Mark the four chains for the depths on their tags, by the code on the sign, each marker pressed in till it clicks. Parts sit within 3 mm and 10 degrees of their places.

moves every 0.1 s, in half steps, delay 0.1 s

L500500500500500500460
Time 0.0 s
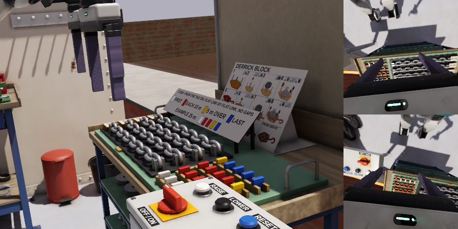C513 R465532441500600500456500590128e456477367 L438531522500600500456500590128e366476540

R497500492 L500500500500500500460
R489500478 L500500500500500500460
R479498457 L500500500500500500460
R467500432 L500500500500500500460
R458500413 L500500500500500500464
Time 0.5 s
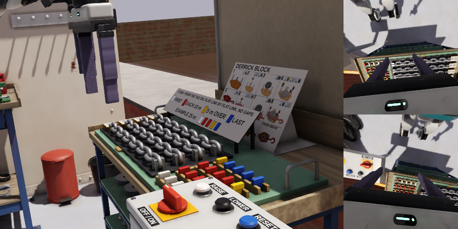C513 R461532434500600500455500590128e455478362 L438531522500600500456500590074e366476540

R455500405e475516409
R455500405e471520412
R457500411e473528419
R465500427
R477500451
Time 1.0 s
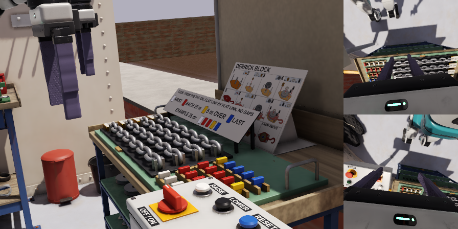C513 R449532409501600501456499590128e448484338 L438531522500600500456500590048e366476540

R487500475 L500500500
hold
hold
hold
R501500498 B500500506
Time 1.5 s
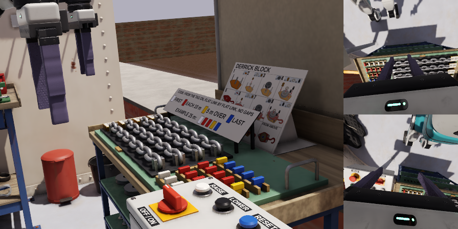C513 R447532405500600500456500590128e446487332 L438531522500600500456500590048e366476540

B500500521
R499498502 L499500502 B500500539
B500500550
R498500504 L497500503 B500500551
B500500541
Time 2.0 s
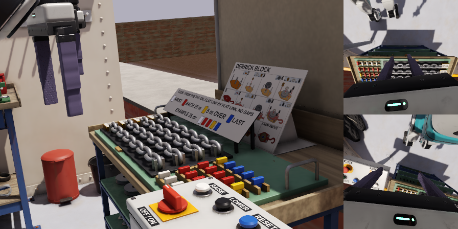C513 R448532416500600500445500583128e456487342 L425531531500600500445500583048e354476540

B500500524
L503500499 B503500507
R502500496 L503500497 B513500499
B527500498
B541500500
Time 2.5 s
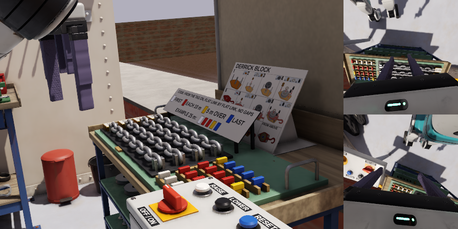C513 R451532423500600500440500580128e464487352 L421530537500600500440500580048e346476541

B551500500
L503502503 B557500500
B559500500
B557500501
B551500501
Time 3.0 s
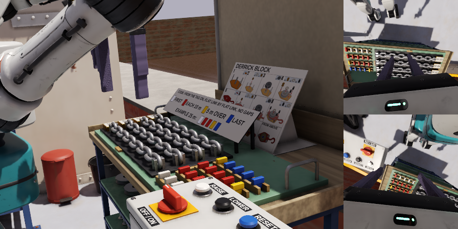C513 R476532441500600500440500580128e486487369 L445531555500600500440500580048e369476558

B542500500
B531500500
B517500500
B504500498
B498500490
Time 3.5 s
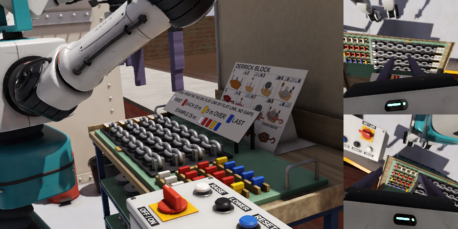C513 R490533453500600500440500580128e503487382 L460531566500600499440500580048e386476571

B498500478
L503500499 B500500466
B501500455
L503500499 B501500446
R499500497 B501500438
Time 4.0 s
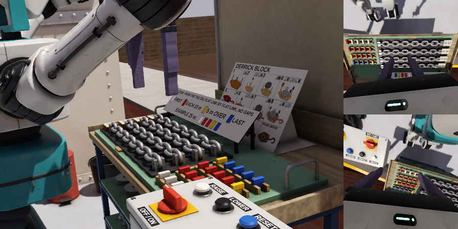C513 R488532441500600500450500587128e494487371 L472531557500600500450500587048e397476571

L501500498 B500500432
R501500498 B500500428
B500500425
B500500424
B500500426
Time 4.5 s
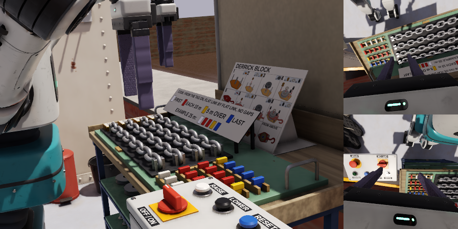C513 R481532416500600500475500597128e469487348 L497531532500600500475500597048e427476566

B500500430
B500500435
B500500442
B500500450
B500500460
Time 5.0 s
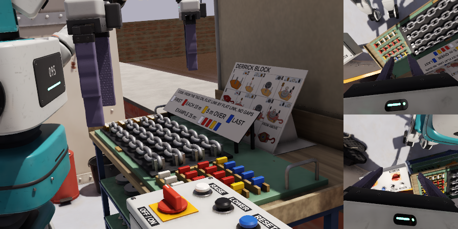C513 R468532396500600500500500600128e438487333 L513531505500600500500500600048e455476554

R501500503 L499500502 B500500472
B500500484
L498500504
hold
hold
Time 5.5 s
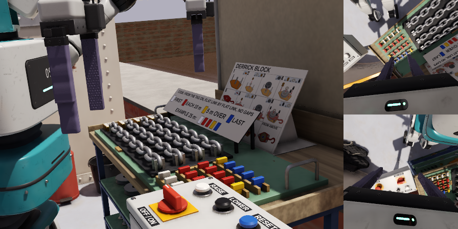C513 R464532391500600500508500600128e427487329 L516531496500600500508500600048e464476549

hold
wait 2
L500502500500498500500
L499508502502494501500
L497516501502488501500
L496524500502482501500e508514508
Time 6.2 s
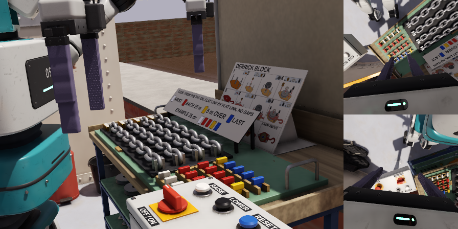C513 R464532391500600500508500600128e427487329 L516531496500600500506500600048e464476549

L495530502501478503500e511522511
L494536504503474503500e511522511
L492542503504468502500e512522512
L488546502504464502500e512526514
L488550504504460502500e512530514
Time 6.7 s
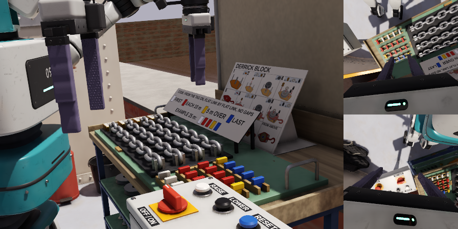C513 R464532391500600500508500600128e427487329 L514540497498600503482497598048e467481551

L485554505504456502500e511532515
L481556503504454500500e511532515
L480558502505452498500e510536517
L478558502505448498500e510540517
L475558503503446499500e509544519
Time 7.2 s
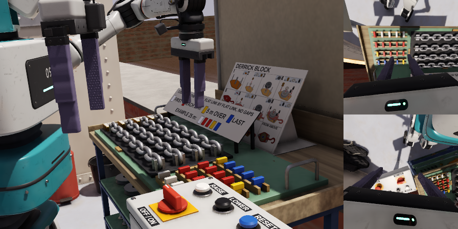C513 R464532391500600500508500600128e427487329 L510555498496600506443493582048e470490556

L474556500503446497500e505538519
L472554499502446496500e504538517
L470550499502446496500e504542517
L470548499502446496500e501540518
L470544499500448496500e497534518
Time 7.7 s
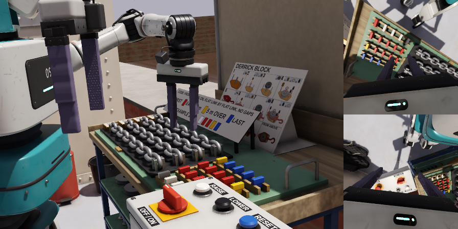C513 R464532391500600500508500600128e427487329 L502571498496600506410493543048e471501561

L471540497498450495500e495534517
L471538497498450495500e496534516
L472534495497454497500e496534516
L474528496497458497500e495530513
L476524496497462497500e494524510
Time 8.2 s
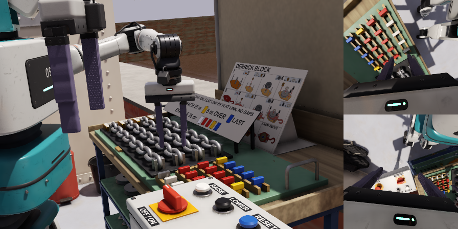C513 R464532391500600500508500600128e427487329 L494582497498600504400498497048e470511565

L477522497497466497500e494522508
L480518496496470498500e495520507
L484514498498476499500
L488510497498480499500
L492506499498486499500
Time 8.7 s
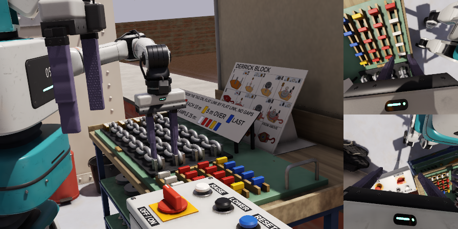C513 R464532391500600500508500600128e427487329 L488587496500600501406500467048e469516568

L494504500498492499500
hold
hold
L500532500
L500562500
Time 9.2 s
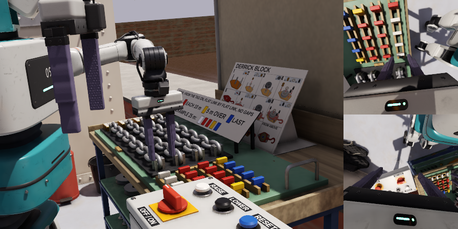C513 R464532391500600500508500600128e427487329 L487588496500600500408500460048e468517569

L500564500
L500548500
L500526500500500500500
hold
hold
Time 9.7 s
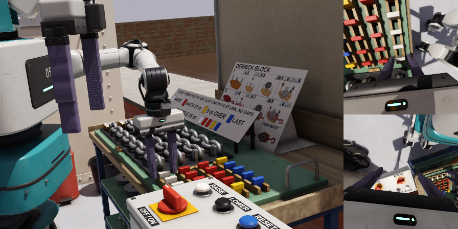C513 R464532391500600500508500600128e427487329 L487602496500600500408500460048e469523568

L500500500500500500460
L500500500500500500460
L500500500500500500460
L500500500500500500465
L500496500
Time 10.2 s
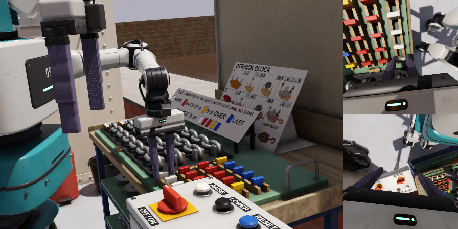C513 R464532391500600500508500600128e427487329 L487602496500600500408500460033e469523568

L500484500
L500466500
L498442506
L494422515
L482428542
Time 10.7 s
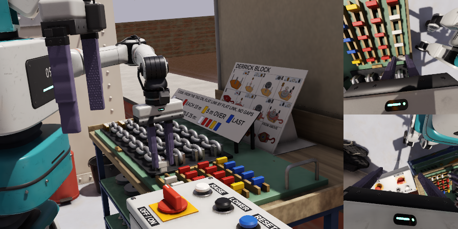C513 R464532391500600500508500600128e427487329 L487592497500600500408500460033e468520569

L469448574
L462472592
L459490598
L459498598
L459500600
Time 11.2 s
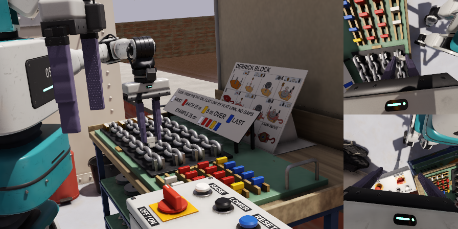C513 R464532391500600500508500600128e427487329 L478582519500600499408500460033e446519584

L459502600
L461502601
L461500601e377528503
L459500600
L459500598
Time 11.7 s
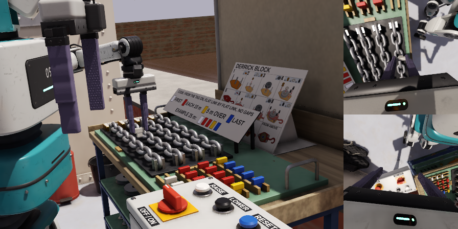C513 R464532391500600500508500600128e427487329 L467582547500600499408500460033e411525592

L461500601
L461500601
L459500598e424496475
L459500598e435478475
L461500601
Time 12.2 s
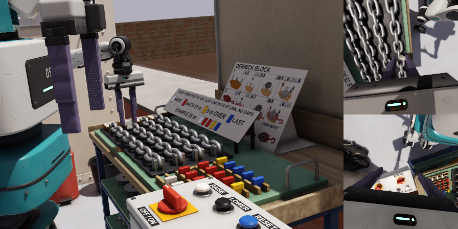C513 R464532391500600500508500600128e427487329 L456582574500600499408500460033e385529586

L461500601
L461500601
L461502599e479498489
L462504597e488504493
L464506591e494502498
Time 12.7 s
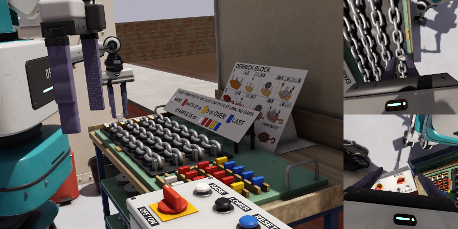C513 R464533391500600500508500600128e427487329 L445582602500600499408500460033e374526581

Re500496500 L466512581e500498500
L476516557e502502501
L488518534e502500501
L496518516
L500512504
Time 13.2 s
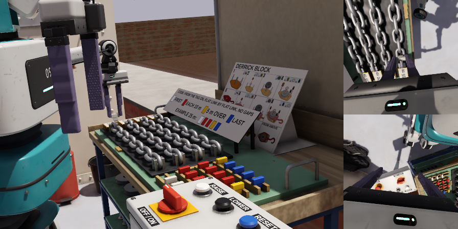C513 R464532391500600500508500600128e427487329 L438586618500600500408500460033e374526581

L502506501
hold
hold
L503514499
L503528499
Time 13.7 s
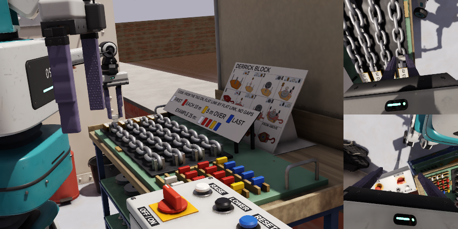C513 R464532391500600500508500600128e427487329 L439588619500600500408500460033e374526581

L503534499
L502534501
L500536500e502510501
L500534500e497514497
L500530500
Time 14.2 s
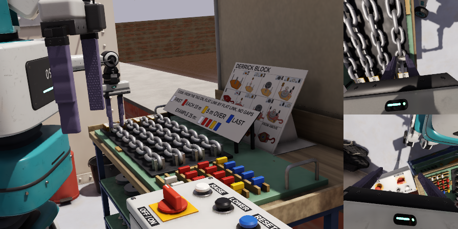C513 R464532391500600500508500600128e427487330 L439597619500600500408500460033e374528581

L502532501
L502516501
L500500500
L502496501
hold
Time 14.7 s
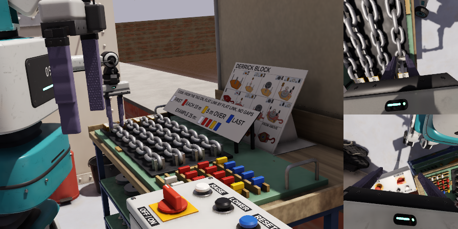C513 R464533391500600500508500600128e427487329 L439597619500600500408500460033e374528581

hold
hold
L500500500
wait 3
L500500500500500500515
hold
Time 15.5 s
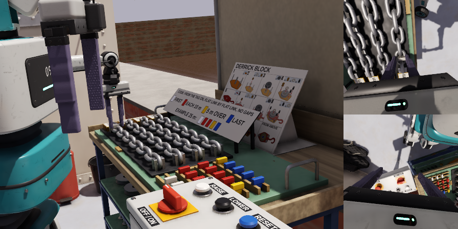C513 R464532391500600500508500600128e427486329 L439597619500600500408500460033e374528581

hold
hold
hold
L501486498
L504468495
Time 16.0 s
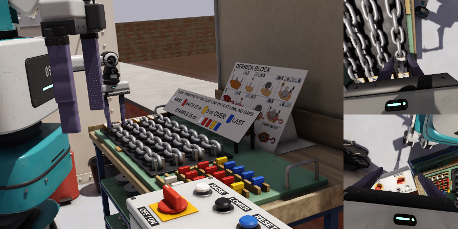C513 R464532391500600500508500600128e427486329 L439596619500600500408500460048e374528581

L515458474
L531456446e502500501
L543470423e508500506
L550486410e518502510
L551496404
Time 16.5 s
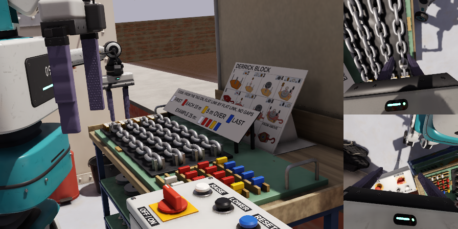C513 R464533391500600500508500600128e427486329 L446587605500600501408500460048e375526582

L555500404
L553504403
L553500403e551500523
L553500403e559502524
L552500405e573498524
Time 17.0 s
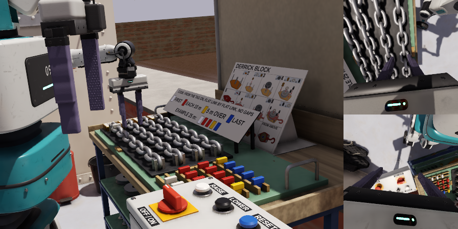C513 R464533391500600500508500600128e427486329 L461587578500600501408500460048e385525587

L553500403e581492523
L553500403e589490520
L552500405e599492513
L552500405
L553500403
